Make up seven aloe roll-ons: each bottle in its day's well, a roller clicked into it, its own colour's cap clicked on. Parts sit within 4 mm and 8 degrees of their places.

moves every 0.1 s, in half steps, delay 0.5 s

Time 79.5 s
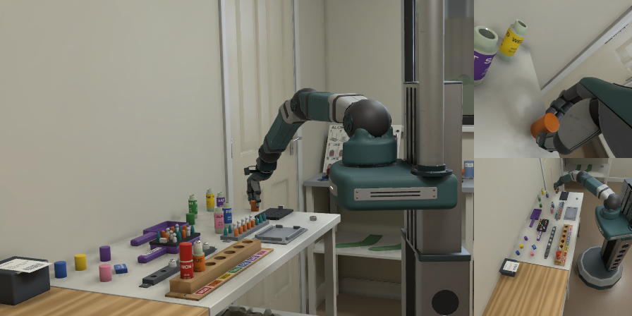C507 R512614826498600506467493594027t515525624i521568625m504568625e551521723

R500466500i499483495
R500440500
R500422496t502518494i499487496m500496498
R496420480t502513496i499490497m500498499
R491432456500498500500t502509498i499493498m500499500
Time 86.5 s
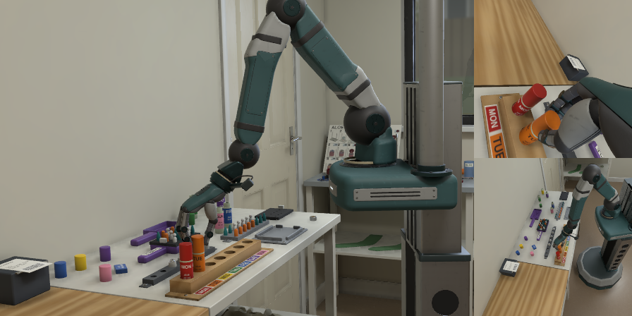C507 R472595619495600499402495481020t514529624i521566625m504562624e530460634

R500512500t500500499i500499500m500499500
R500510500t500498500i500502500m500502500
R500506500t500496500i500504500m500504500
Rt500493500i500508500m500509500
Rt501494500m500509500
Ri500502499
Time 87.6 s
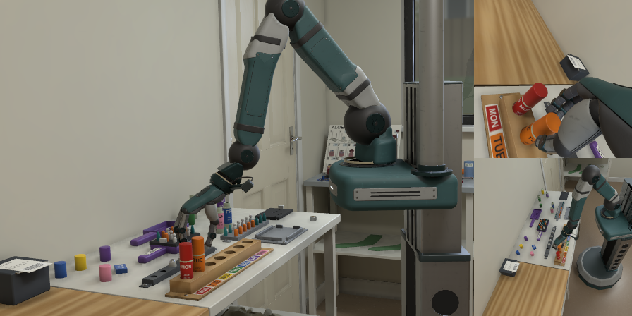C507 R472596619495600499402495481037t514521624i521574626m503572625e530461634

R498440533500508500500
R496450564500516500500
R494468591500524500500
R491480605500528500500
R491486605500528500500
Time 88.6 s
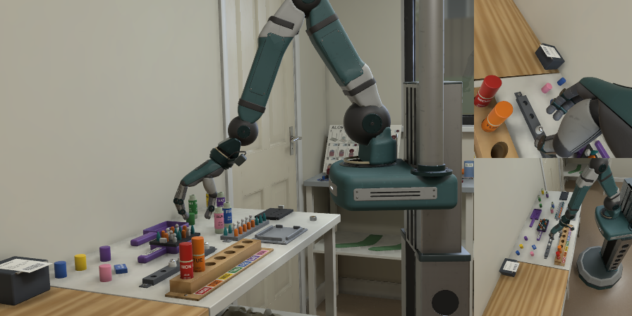C507 R471582638495600500400495499038t515520624i521573626m504573625e543453642

hold
R501500502
hold
B499500500
B492500500
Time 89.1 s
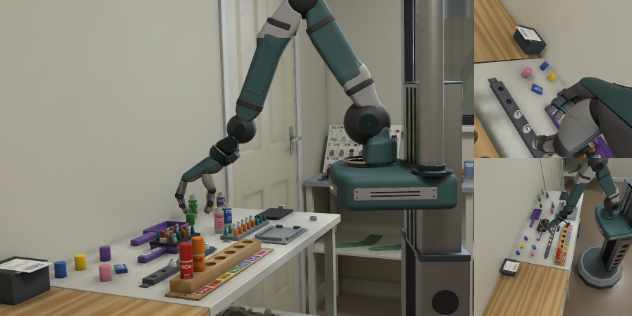C507 R470582653495600500401495513038t515520624i521573626m504573625e542453647

B481500500
B476500500
B482500500
B493500502
R492504501500500500500 B500500508
B502500518
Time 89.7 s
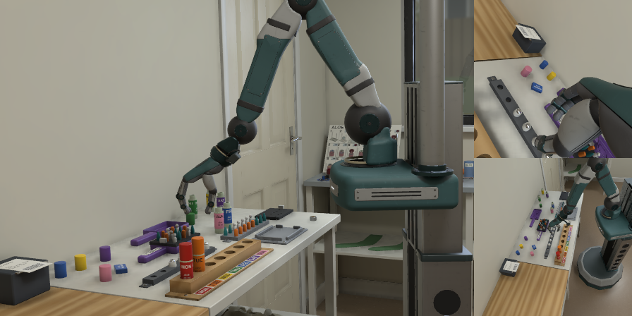C507 R471583653496600501401496513038t515520624i521573626m504573625e543453648

B501500528
R504498498 B500500536
R499500498 B499500543
B500500551
B500500559
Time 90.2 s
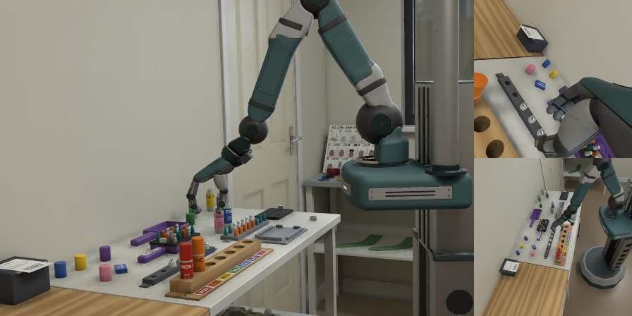C507 R477583651495600501401495511038t515520624i521573626m504573625e550453647

B500500565
B500500571
R502500499 B500500576
B500500580
B500500583
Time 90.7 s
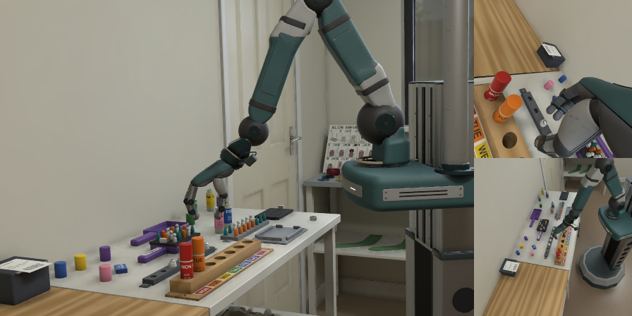C507 R478582632495600500400495496038t515520624i521573626m504573625e549453640

B500500585
R499500498 B500500587
B500500587
B500500587
B500500586
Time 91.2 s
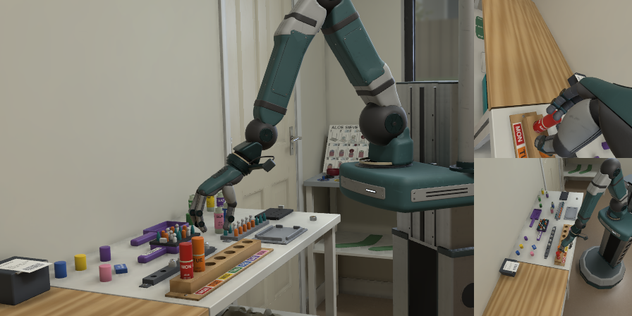C507 R484582599495600498405495470038t515520624i521573626m504573625e552453626

B500500582
B500500579
B500500575
B500500570
B500500563
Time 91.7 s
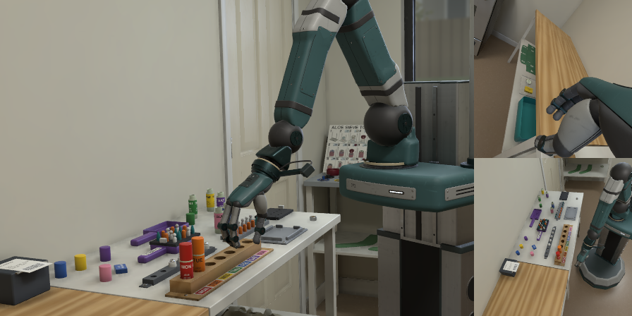C507 R501582568496600497417495445038t515520624i521573626m504573625e558453611

B500500557
R498500501 B500500550
B500500543
B500500534
B500500525
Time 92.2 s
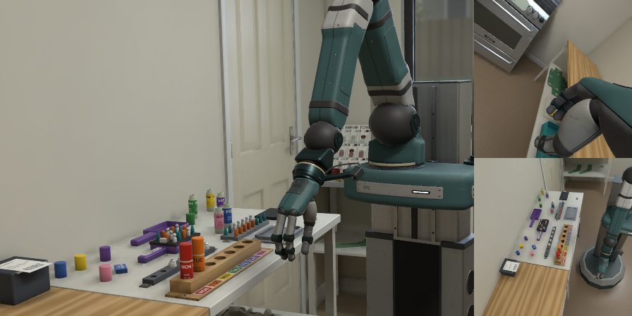C507 R527582541497600496437495423038t515520624i521573626m504573625e568453601

B500500516
R499500503
B495500501
B486500499
R501498502 B474500500
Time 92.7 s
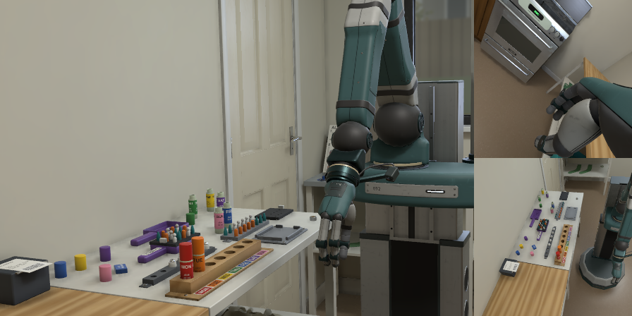C507 R543582531497600495450495414038t515520624i521573626m504573625e576453596

B464500500
B454500500
B445500499
B438500499
B434500500
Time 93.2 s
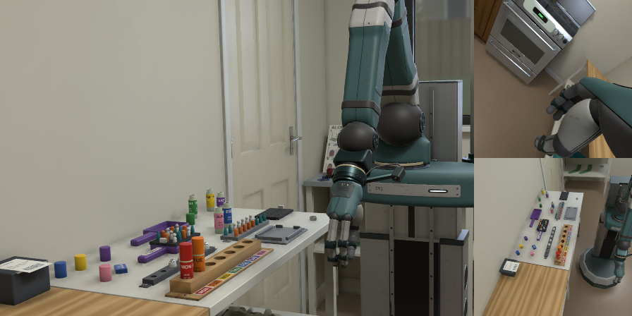C507 R547583533498600496451495413038t515520624i521573626m504573625e578453597

B431500500
B429500500
B429500500
B433500500
B438500500
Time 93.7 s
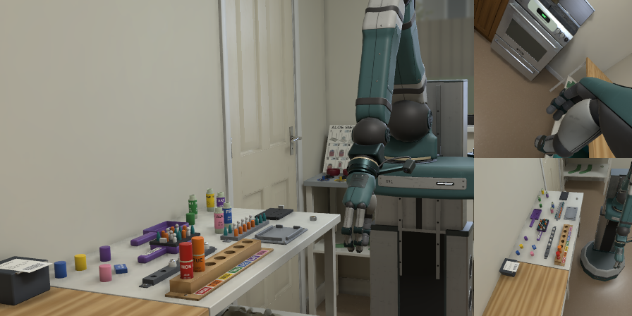C507 R557582554497600496451495413038t515520624i521573626m504573625e589453619

B443500500
B450500500
B460500500
B471500500
B482500500
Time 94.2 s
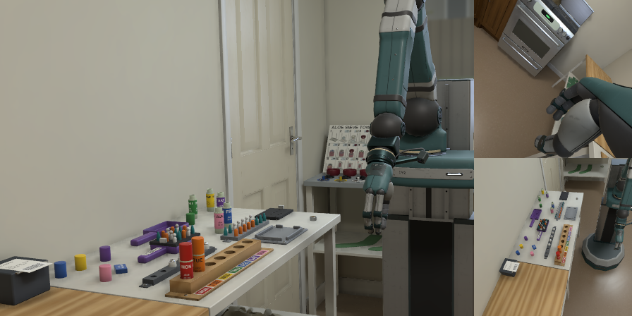C507 R575582589497600495451495413038t515520624i521573626m504573625e605453651

B493500498
B499500489
B501500478
B500500473
B500500482
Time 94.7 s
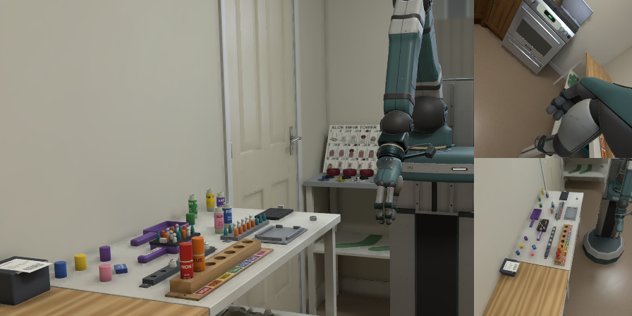C507 R584582608497600495451495413038t515520624i521573626m504573625e616453672

hold
hold
R492500512500504500500 B500500500
R479502528500508500500
R463504552500516500500
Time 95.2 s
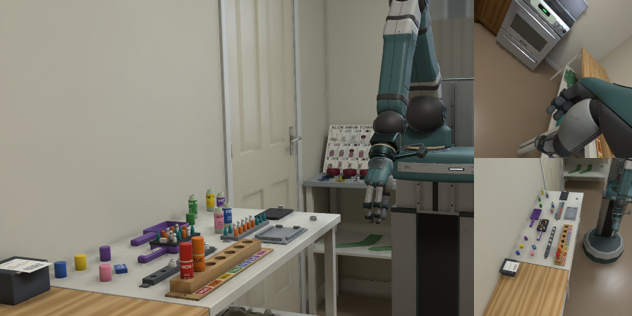C507 R578582612497600496446495416038t515520624i521573626m504573625e614453675

R448504569500522500500
R437506584500528500500
R431506591500530500500
R429506596500532500500
R427506597501532502500
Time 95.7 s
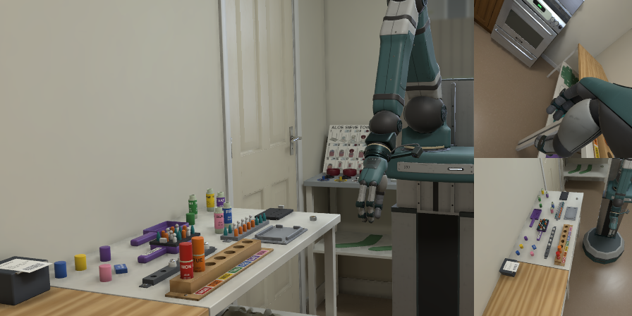C507 R575583616497600496443495418038t515520624i521573626m504573625e613453676

R428506599501532502500
R428506599501532502500
R426506599501534502500
R426506599501534502500
R426506599503532501500
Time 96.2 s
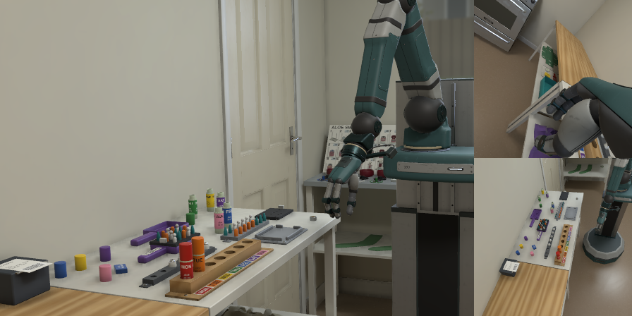C507 R560584637497600496424495435038t515520624i521573626m504573625e608452683

R427506601503532501500
R429506600501530502500
R429506600501530502500
R429506600501528502500
R429508600501528502500
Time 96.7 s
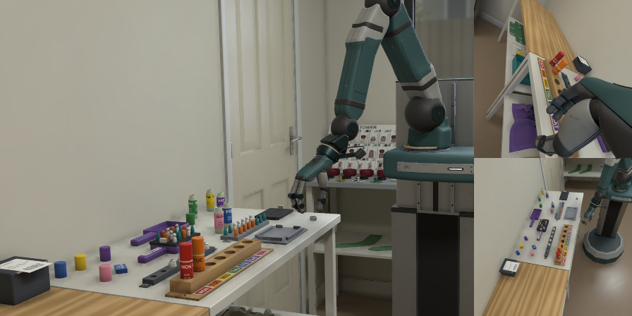C507 R542586661495600497409494460038t515520624i521573626m504573625e601453690

R429506600501526502500
R431506600503524501500
R431506600503522501500
R429506600501522502500
R431506600500522500500
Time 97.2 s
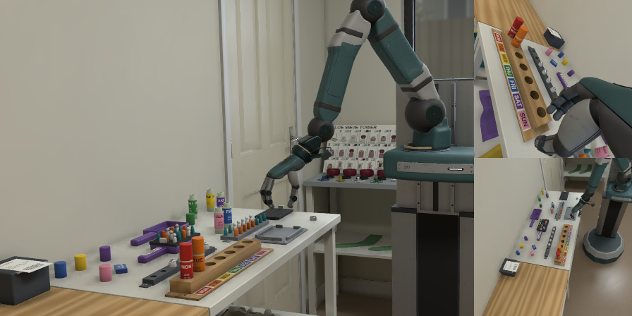C507 R525587685494600498401494485038t515520624i521573626m504573625e592456699

R431506600500520500500
R432506597501518502500
R432506597501516502500
R433506596501516502500
R436506591500514500500
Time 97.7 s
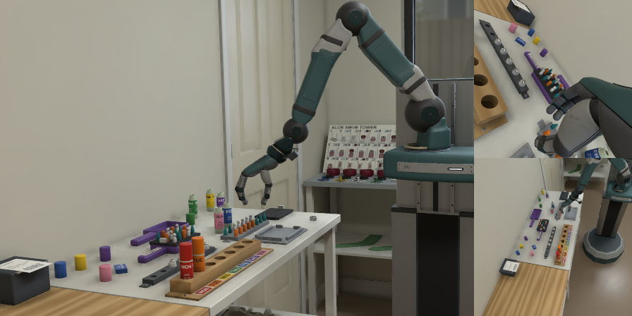C507 R507589709493600500400493506038t515520624i521573626m504573625e583461708

R446508578500512500500
R457510563501508502500
R474512543501506502500
R488514522
R496510510
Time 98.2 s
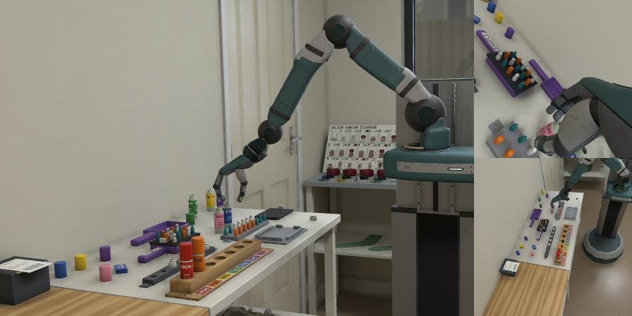C507 R490591733493600501402493521038t515520624i521573626m504573625e575469718

hold
hold
hold
R500516500
R500532500
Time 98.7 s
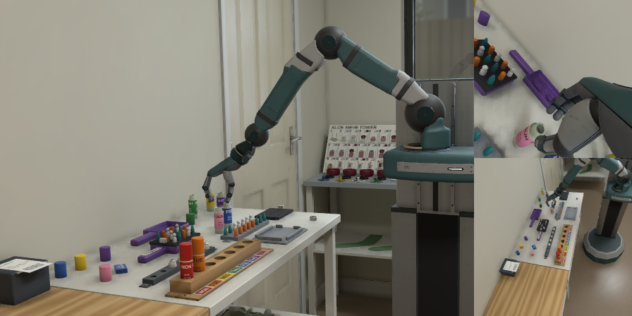C507 R482593745494600501404494527038t515520624i521573626m504573625e570476724

R500550500
R500554500
R500546500
R500532500
hold
hold
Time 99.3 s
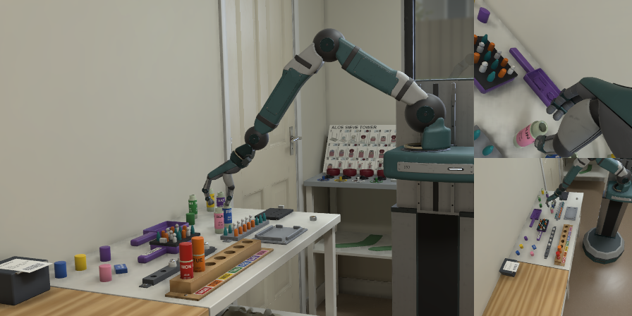C507 R481596745493600502404493527038t515520624i521573626m504573625e568479725

R500500500
hold
Rt500505500i500495500m500495500
R500502500t500510500
R500504500503498501500i500494500m500494500
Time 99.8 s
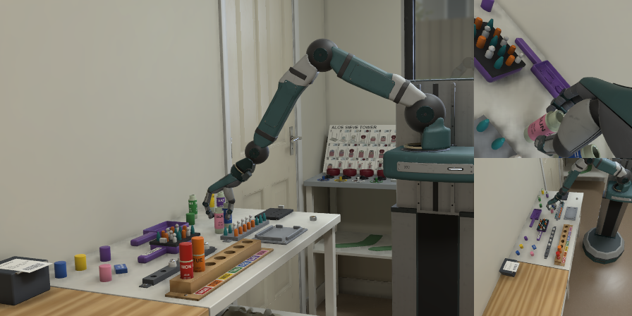C507 R481607745494600502404493527038t515520624i521573626m504573625e564485726

Rt500503500i500494500m500494500
R500502500500500500500t501502499i499496499m500498499
Rt502514496i499491497m500496498
Rt503525492i499485495m500494497
R502498499t503527490i499483494m500492497
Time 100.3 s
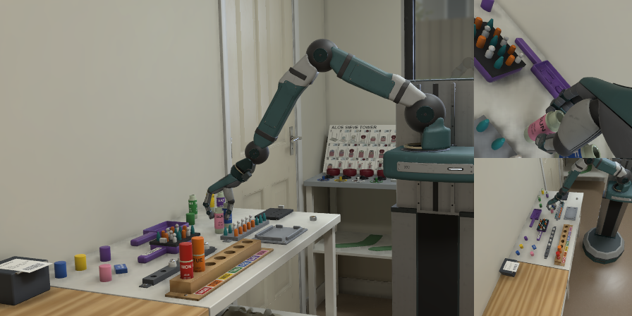C507 R481607745493600502404493527029t515525624i521570626m504569626e564485726

R502484499t503527490i499482494m500491497
R500464500
R500438500t502526491i499481494
R501420497
R507420480500496500500
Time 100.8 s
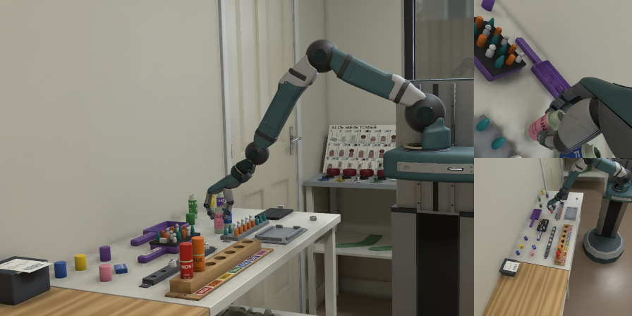C507 R481607745493600502404493526022t515528624i521567625m504566625e563486726

R515436457499492498500
R524462426499488498500
R532482403499484498500
R537494390500482500500
R538498387500480500500
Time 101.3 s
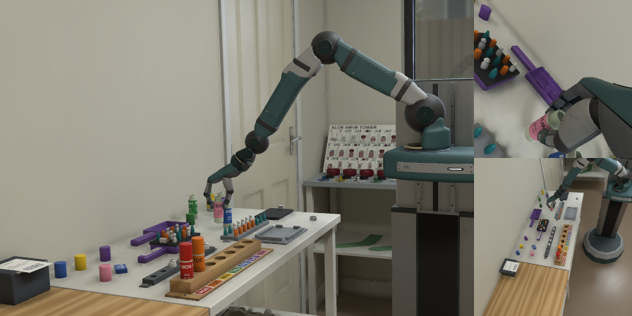C507 R481599745493600502404493526022t515529624i521566625m504565625e568478725

R539500385499480498500
R537500385499478498500
R537498383500478500500
R537500385500478500500
R536502392500478500500
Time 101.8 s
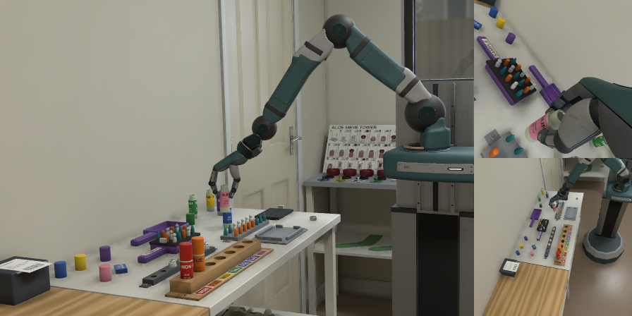C507 R488587726493600501401493515022t515529624i520566625m504565625e575468716

R532508403500480500500
R522524428499486498500
R515538453497492499500
R507540475498496501500t501526490
R503530490500498500500
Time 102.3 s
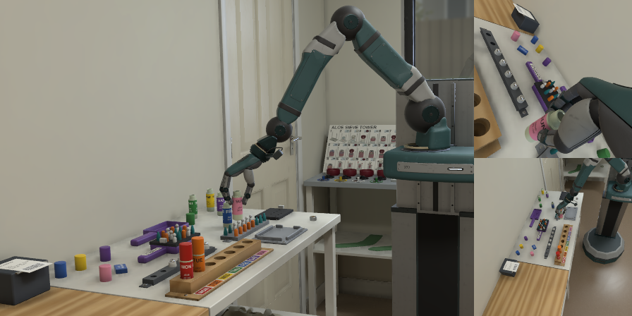C507 R498587698493600500400493496022t515529624i520566625m504565625e580464705

R501514497
R501504497
hold
R500500500
R500502500
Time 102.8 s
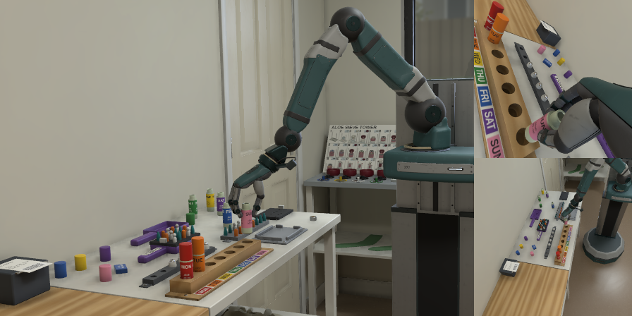C507 R503594682493600499401493485022t515529624i520566625m504565625e577466698

R500510500
R499522498
R497536499
R497542499501500502500
R500534500
R502522499
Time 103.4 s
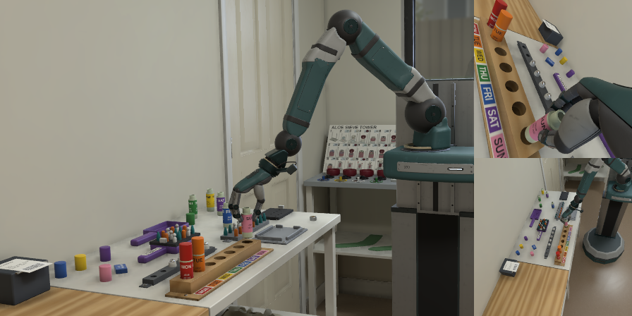C507 R503596682494600499401494484022t514529624i520566625m504565625e576468697

R502510499500500500500
R500504500
hold
hold
R500500500t501520494i500486496m501494498
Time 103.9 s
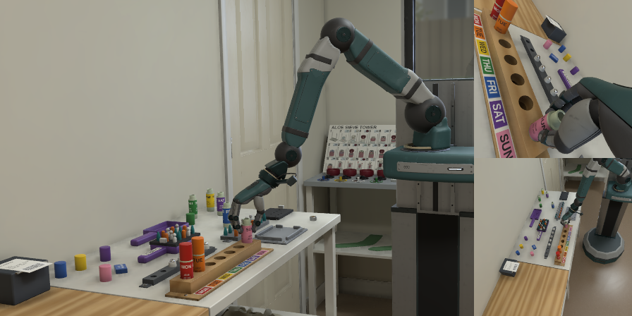C507 R503604681493600499402493484022t514529624i520566625m504565625e571473696

R500502500t500507498i500495499m500498499
Rt500499500i500501500m500501500
Rt500497500i499503500m500503500
Rt500496500i499505500m500505500
Rt501493500i500507500m500507500
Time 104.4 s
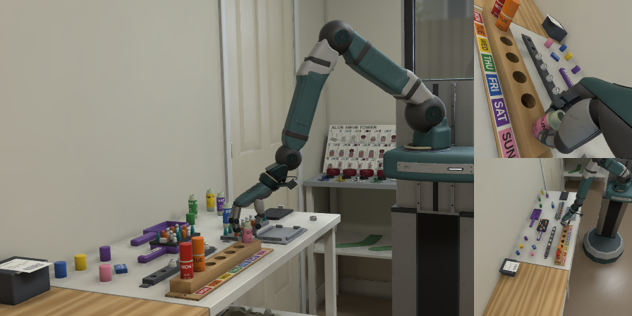C507 R503605681493600499402493484022t514529624i520566625m504565625e570475696

Ri501504500m500504500
Rt501497500i501501500
R500498500
R500486500
R500470500
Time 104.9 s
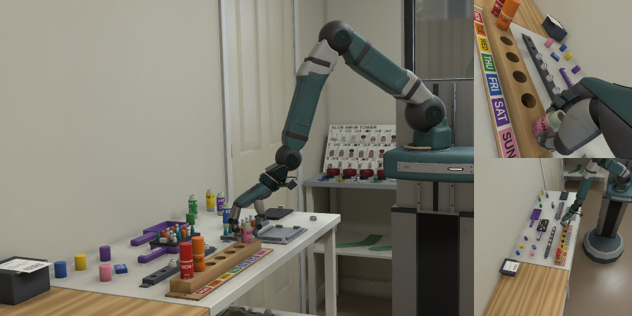C507 R503606681493600499402493484031t514525624i520571626m504570625e569475696

R501448502
R499434509500502500500
R496438532500508500500
R489454558500514500500
R483476585500518500500
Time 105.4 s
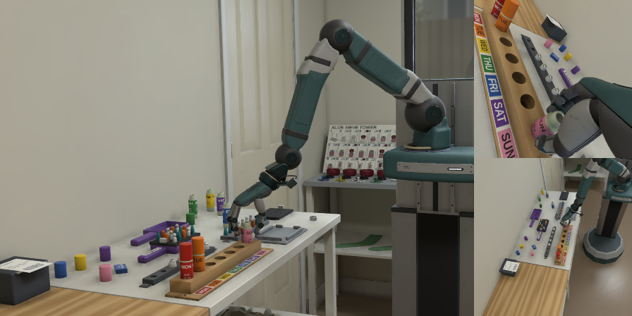C507 R503604681493600499402493484037t515521624i521573626m504573625e570474696

R481492601500522500500
R480500610500522500500
R479502612500522500500
R480502614500522500500
R481502612500522500500
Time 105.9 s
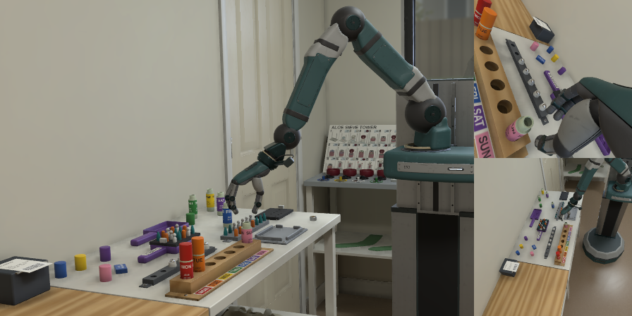C507 R501590689493600499401493490037t515521624i521573626m504573625e578465700

R481502612500522500500
R482502613500520500500
R482502613502520499500
R481502612501520502500
R482502609501518502500
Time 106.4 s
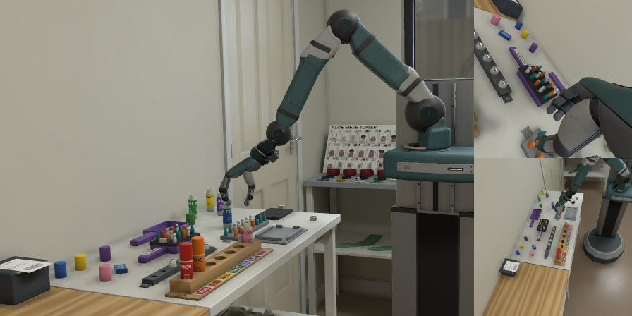C507 R497590714493600500401493509037t515521624i521573626m504573625e577466711

R484502604500516500500
R486506588500514500500
R488508570500510500500
R493512546500506500500
R496512528501504502500
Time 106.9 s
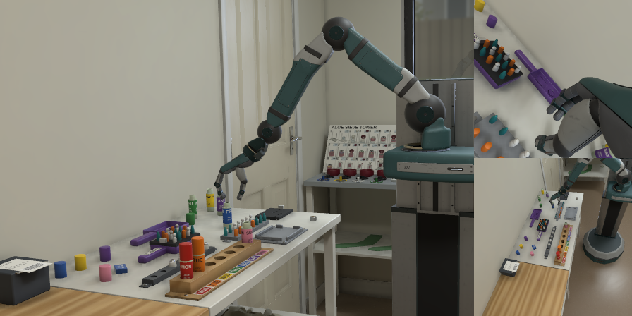C507 R491591744493600501404493529037t515521624i521573626m504573625e575470723

R501510513
hold
hold
hold
R500514500
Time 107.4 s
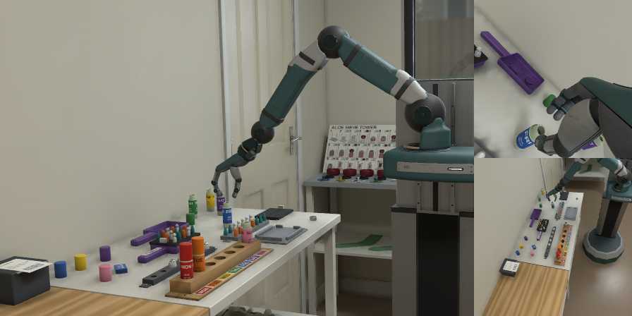C507 R488593762494600502408494538037t515521624i521573626m504573625e573476731

R500530500
R499548498
R499556498
R500548500502498499500
R500532500
R500514500500500500500
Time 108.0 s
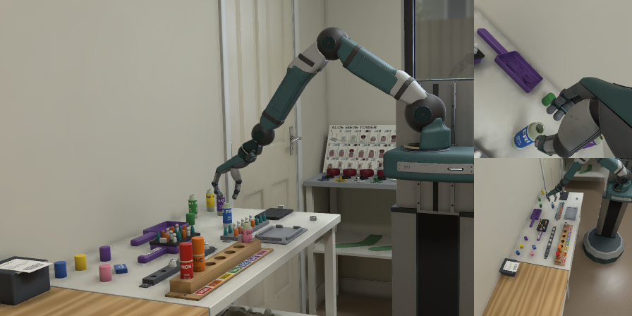C507 R488595763493600503408493538037t515521624i521573626m504573625e572477732

hold
hold
R500500500t501505501i500494500m501495500
R500502500t501510501
Rt500505500i500494500m500495500
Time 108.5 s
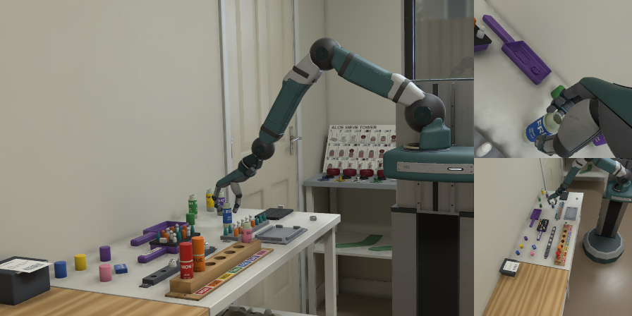C507 R487606763494600503408493537037t515521624i521573626m504573625e567484734

Rt500506500i500494500m500495500
Rt500501500i500498500m500499500
Rt501512497i500493498m500498499
R500498500t502523492i499487495m500495497
R500486500t503530488i499482493m500492496
